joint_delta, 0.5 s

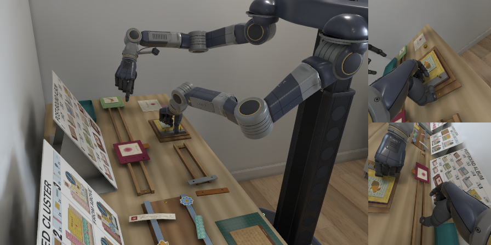R joints 52 73 -72 54 101 -78 -72, 587 -323 139, 6 0 -100, 38 92 3, 46, tips 15 6 124, 15 88 125, 6 44 74, -10 40 66, -21 39 59. L joints -2 60 -83 65 77 -46 -32, 444 -183 28, 6 -4 -100, 0 100 -4, 15, tips 17 -26 106, 17 -68 108, 6 -43 74, -10 -41 65, -22 -39 59. Torso joints 589. Base. Camera 815 923 639, -32 -84 -44, -94 33 4

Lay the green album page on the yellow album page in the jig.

R583434477610453666617501t500500500i500500500m500500500r500500499l500500499 L690482455707404520554511t499508500i499493500m500500500r500500500l501500501 B500500500
